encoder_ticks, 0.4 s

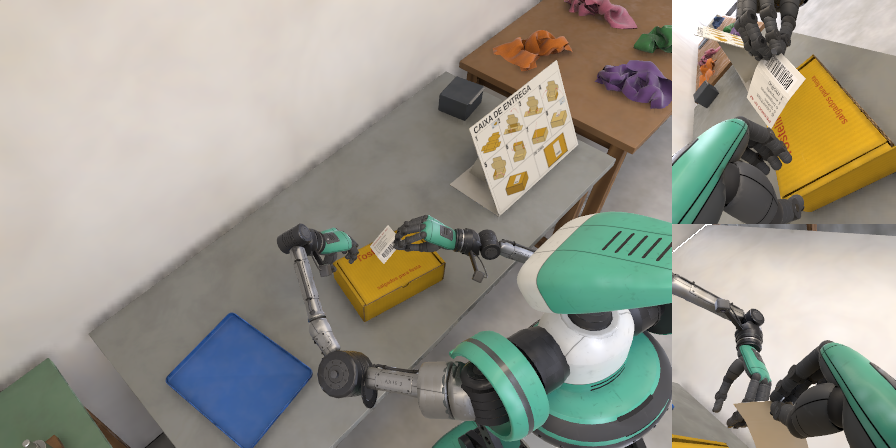R joints 30 22 -42 113 53 -12 -19, 498 111 204, 52 73 -44, 25 36 90, 0, tips 15 41 124, 21 51 126, 4 51 125, -13 52 121, -28 49 109. L joints 67 44 -41 72 97 -90 -68, 570 243 139, 4 -5 -100, -5 100 -5, 36, tips 15 -21 124, 21 -72 125, 4 -73 126, -12 -73 122, -27 -75 109. Torso joints 231. Base. Camera -203 605 1378, 57 -26 -78, -50 -86 -7
2387,2297,1566,3334,2650,1914,1832,0,15,41,124,21,51,126,4,51,125,-13,52,121,-28,49,109,2813,2547,1580,2862,3152,1022,1270,36,15,-21,124,21,-72,125,4,-73,126,-12,-73,122,-27,-75,109,231,0,0,2048

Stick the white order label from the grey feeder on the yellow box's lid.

2427,2325,1488,3273,2687,2006,1815,0,17,53,120,20,42,122,4,48,123,-13,51,121,-28,49,109,2812,2544,1579,2868,3150,1026,1276,30,15,-26,124,21,-69,125,4,-70,126,-12,-70,122,-27,-72,109,231,0,0,2048
